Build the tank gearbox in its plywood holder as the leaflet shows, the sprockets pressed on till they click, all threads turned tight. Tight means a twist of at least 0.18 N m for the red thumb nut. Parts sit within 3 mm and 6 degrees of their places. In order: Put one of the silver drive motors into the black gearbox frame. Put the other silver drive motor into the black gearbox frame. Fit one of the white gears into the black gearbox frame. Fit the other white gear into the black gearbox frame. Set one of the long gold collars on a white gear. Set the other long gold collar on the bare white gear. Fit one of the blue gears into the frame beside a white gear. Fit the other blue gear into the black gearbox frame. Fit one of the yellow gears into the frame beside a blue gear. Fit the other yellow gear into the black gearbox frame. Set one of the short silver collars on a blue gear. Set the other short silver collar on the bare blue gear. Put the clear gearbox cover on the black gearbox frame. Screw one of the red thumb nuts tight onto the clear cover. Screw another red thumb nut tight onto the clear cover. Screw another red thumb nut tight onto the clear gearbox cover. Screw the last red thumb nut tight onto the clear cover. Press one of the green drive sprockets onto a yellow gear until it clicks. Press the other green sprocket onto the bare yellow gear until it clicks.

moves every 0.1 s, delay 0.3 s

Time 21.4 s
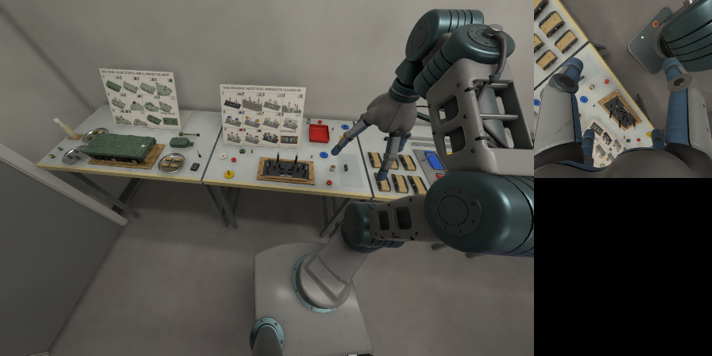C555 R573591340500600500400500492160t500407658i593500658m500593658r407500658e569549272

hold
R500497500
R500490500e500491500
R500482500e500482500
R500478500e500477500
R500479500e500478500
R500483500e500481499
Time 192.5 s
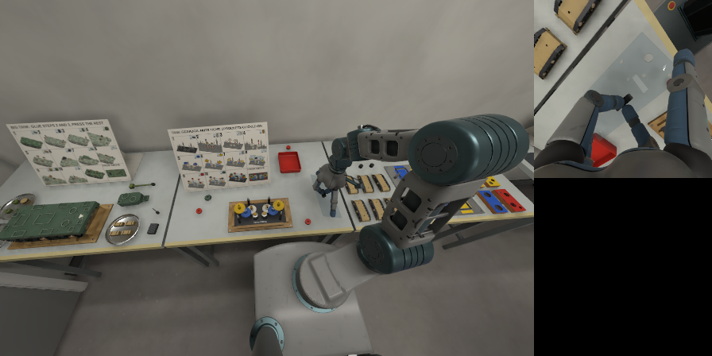C555 R559661348500600501401500483000t500492654i606500652m500507654r403500656e573548295

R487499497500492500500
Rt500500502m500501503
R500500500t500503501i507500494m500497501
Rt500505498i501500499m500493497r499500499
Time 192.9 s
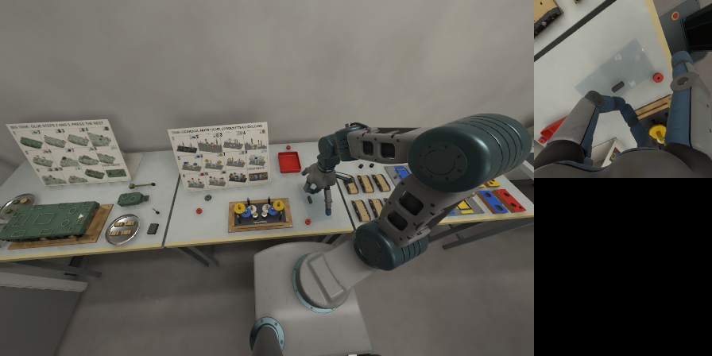C555 R549659345500600501408501461000t500491656i612500648m500508656r391500650e571547294

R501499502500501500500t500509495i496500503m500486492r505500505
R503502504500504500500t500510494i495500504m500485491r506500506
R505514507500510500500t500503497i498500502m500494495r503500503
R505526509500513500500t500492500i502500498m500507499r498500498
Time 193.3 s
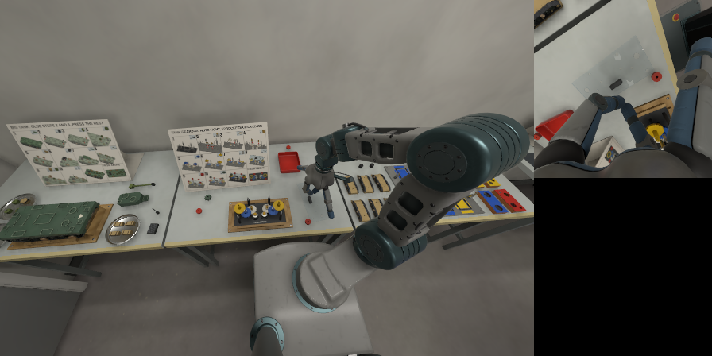C555 R548659345500600500408500461000t500492658i623500639m500508658r377500639e571547294

R504529508500512500500t500486500i504500496m500514500r495500495
R503525505500508500500m500513501
R502518502t500493501i502500498
R501512501
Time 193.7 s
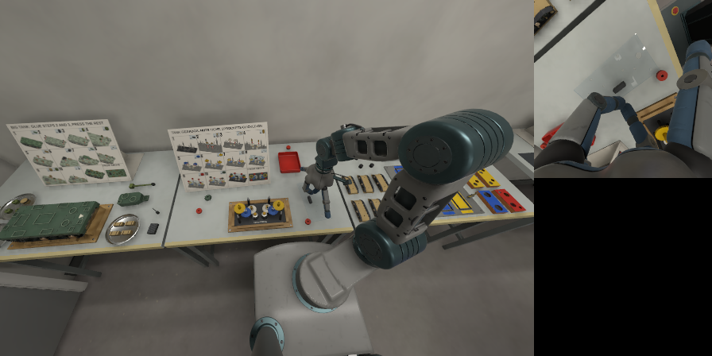C555 R550666348500600500404500474001t500489656i621500641m500509656r380500642e569549302

R500506500
Rm500499500
Rm500499500
hold
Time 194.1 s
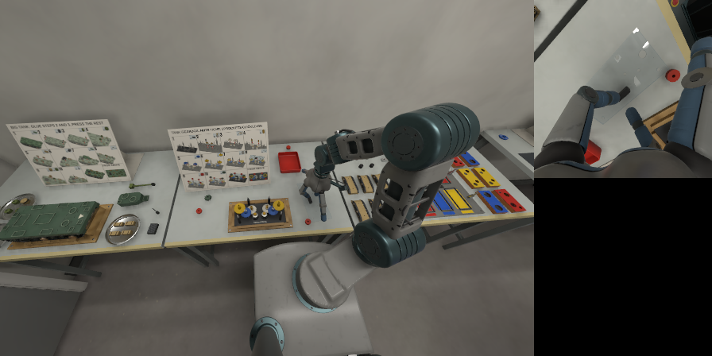C555 R551673349500600500402500479022t500479658i624500638m500520657r376500639e567551307

hold
R500506501
R500513501
R500519501
R500520500
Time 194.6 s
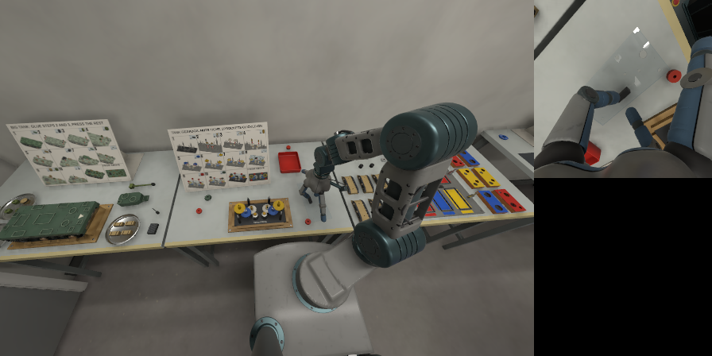C555 R551673349500600500402500479021t500479658i624500638m500520657r376500639e567551308

R500517500
R500512500
R500507500
hold
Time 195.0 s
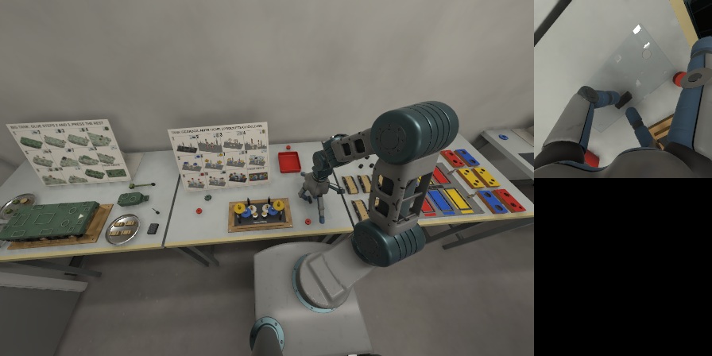C555 R551681349500600500402500479021t500479658i624500638m500520657r376500638e564555314

Rt500505500m500496500
hold
Rt500505500m500496500
Rt500505500m500496500
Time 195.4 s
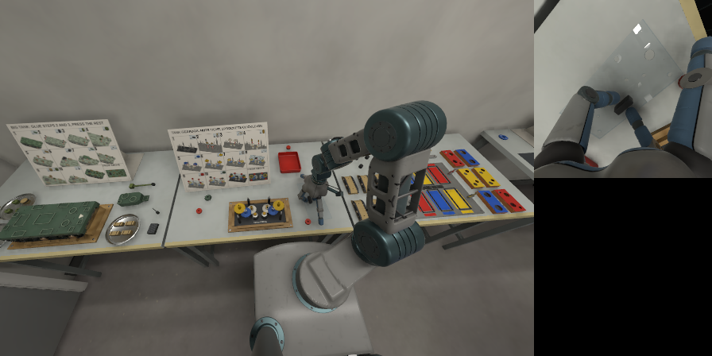C555 R551683349500600500402500479021t500480657i624500638m500520657r376500638e564555316

Rt500505500m500496500
Rt500505500m500496500
Rt500502498i499500501m500495497
Rt500506495i494500505m500488493r503500503
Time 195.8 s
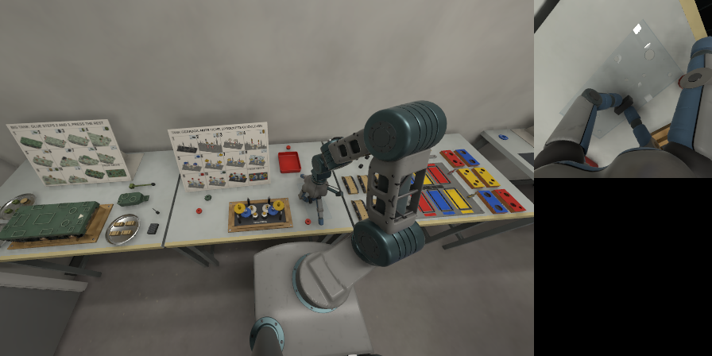C555 R551683349500600500402500479011t500486657i624500638m500516657r376500638e564555316

Rt500511493i493500506m500482489r507500506
Rt500511494i493500506m500484491r507500506
Ri493500505r507500506
Rt500510495i493500505r507500505
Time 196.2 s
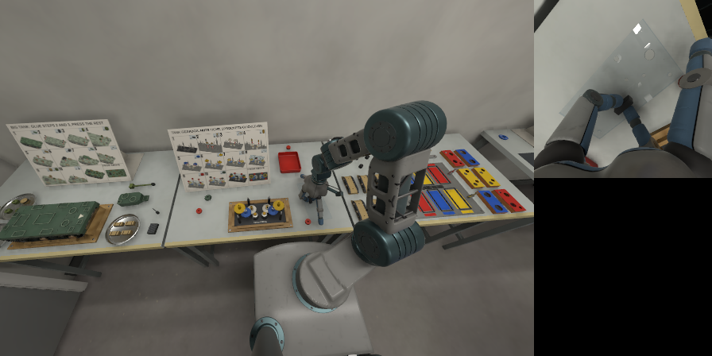C555 R551683349500600500402500479007t500487656i620500641m500513656r379500641e564555316

Ri493500505r507500505
Ri493500505r507500505
R500499500i493500505r507500505
R500495500i493500504r507500504
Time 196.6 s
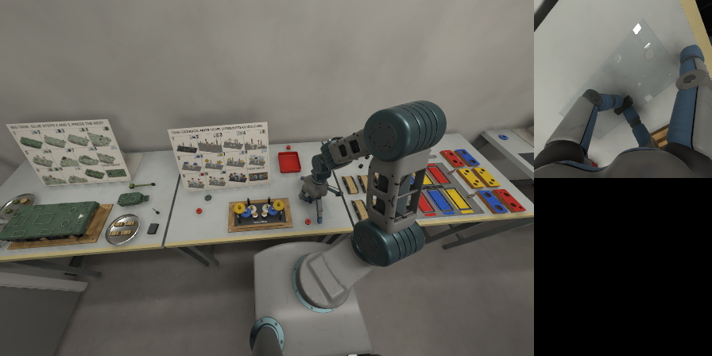C555 R551683349500600500402500479007t500488656i612500647m500513656r387500648e564555316

R500489500i493500504r503500502
R500481499
R499473500i495500503r501500501
R499465500i496500502r501500500
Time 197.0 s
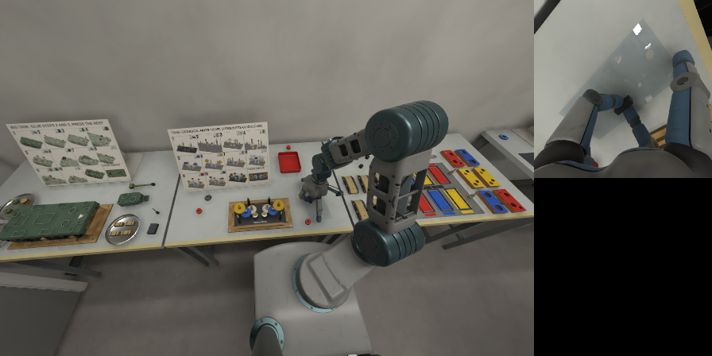C555 R551681349500600500402500479007t500488656i604500653m500513656r395500653e564554314

R498461500r499500499
R495460498r496500497
R489463497500498500500
R482473495500492500500i499500500
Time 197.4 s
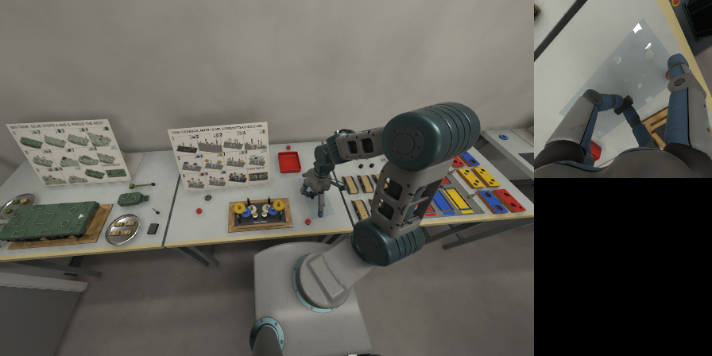C555 R550667349500600500402500479007t500488656i599500655m500513656r395500653e568549303

R477483494499486500500r503500502
R474491493499482500500r506500503
R473496493500482500500
R473499492500482500500
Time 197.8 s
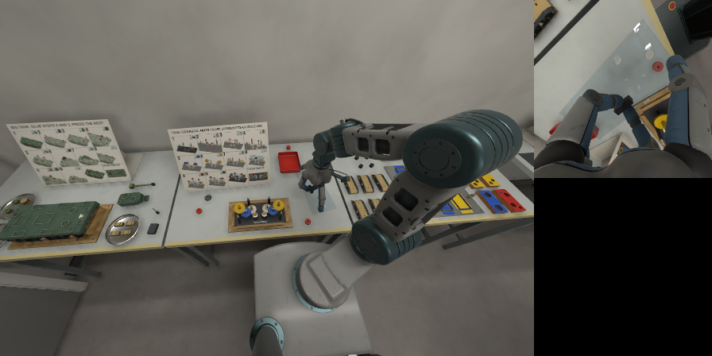C555 R545656347500600501404500471007t500488656i598500656m500513656r391500650e570547296

R473500492500481500500r504500502
R473500492500481500500r505500502
R473500492500481500500
R473500492500482501500
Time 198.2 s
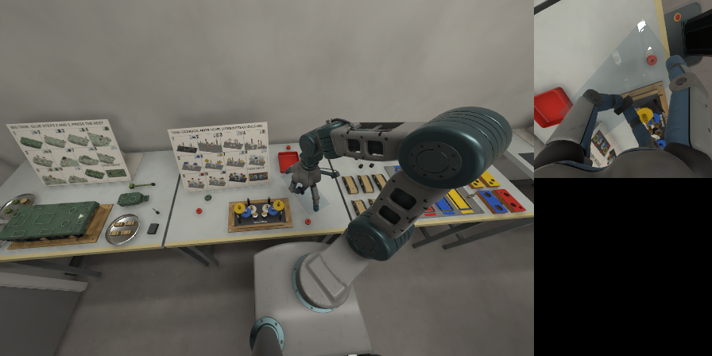C555 R532655344500600500417500444007t500488656i597500656m500513656r398500653e567547297

R472500492500482501500
R473500492500482500500
R473500492500481500500
R473500492500481500500
